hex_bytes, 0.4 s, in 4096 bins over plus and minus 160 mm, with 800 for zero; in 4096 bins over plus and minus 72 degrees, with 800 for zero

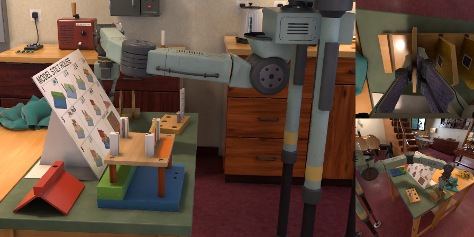R -245 459 1640, 0 100 0, 100 0 3, 5. Base. Camera 510, 0 30 95, 100 -1 0

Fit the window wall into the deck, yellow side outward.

7BF81B596800800800FFE800800800
